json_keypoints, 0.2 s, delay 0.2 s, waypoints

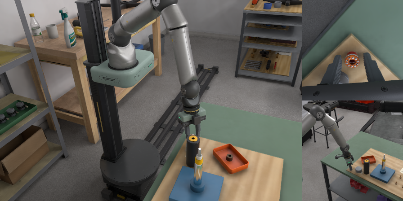R 512 -216 33, 12 -10 -99, 64 77 0, 38. Base. Camera 780 -1072 801, -40 74 -54, 89 45 -5
{"arm": {"points": [497.3, -203.7, 151.0, 493.6, -238.2, 32.5, 530.6, -193.3, 32.5]}, "base": [0.0, 0.0, 0.000]}

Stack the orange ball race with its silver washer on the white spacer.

{"arm": {"points": [497.5, -203.8, 151.7, 499.9, -230.6, 33.2, 524.3, -200.9, 33.2]}, "base": [0.0, -0.1, 0.000]}
